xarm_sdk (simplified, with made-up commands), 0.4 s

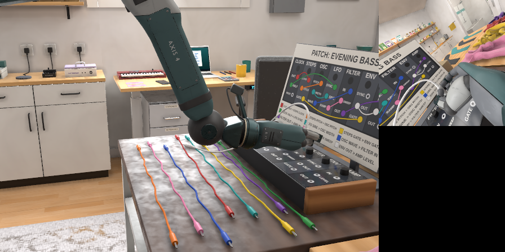R 691 -371 940, 98 8 -20, 7 -100 -6, 0, tips 18 36 106, 19 56 107, 6 45 62. Camera -10 -821 1188, 61 75 -28, 77 -63 -1
arm.set_servo_cartesian([691.1, -370.8, 939.5, -164.8, -77.9, -10.9])
arm.set_gripper_position(0)
arm.move_thumb(17.9, 35.8, 105.7)
arm.move_index(18.6, 56.0, 107.4)
arm.move_middle(6.3, 45.1, 62.4)

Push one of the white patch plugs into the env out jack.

arm.set_servo_cartesian([692.9, -370.5, 910.5, -157.9, -79.2, -18.0])
arm.move_thumb(18.1, 39.4, 104.8)
arm.move_index(19.3, 52.2, 105.0)
arm.move_middle(6.4, 44.4, 62.5)
